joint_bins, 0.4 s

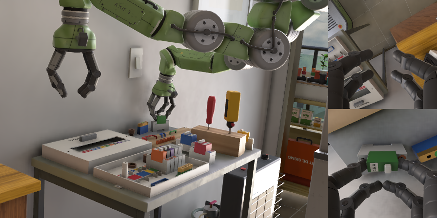R joints 0 45 -6 51 148 94 82, 687 -213 907, 19 -7 -98, 33 94 0, 39, tips 18 -27 146, 18 28 146, -18 8 141, -18 -8 141. L joints 50 0 88 27 114 155 -58, 377 553 1129, 0 -1 -100, 53 85 0, 29, tips 18 23 146, 18 -22 146, -18 -22 146, -18 22 146. Torso joints 834. Base. Camera -369 1241 1313, 57 -80 -21, -80 -59 8

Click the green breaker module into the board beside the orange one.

127 118 141 150 114 160 113 49 128 128 128 128 128 128 128 128 128 128 128 128 129 127 129 128 128 128 127 59 128 128 128 128 128 128 128 128 128 128 128 128 128 128 128 128
